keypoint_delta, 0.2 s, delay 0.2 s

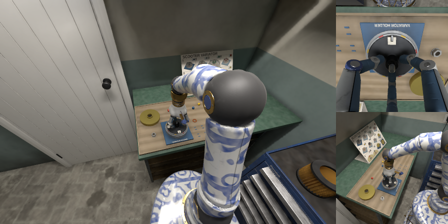R 50 558 443, 0 100 0, -96 1 27, 36, tips 0 -26 146, 22 13 147, -22 13 147. Base. Head -8 47. Camera 645, 0 73 69, 100 0 0

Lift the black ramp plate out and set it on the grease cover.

R500504500494501502505500499t500505500i496497500m504497500 B500500500 E500500
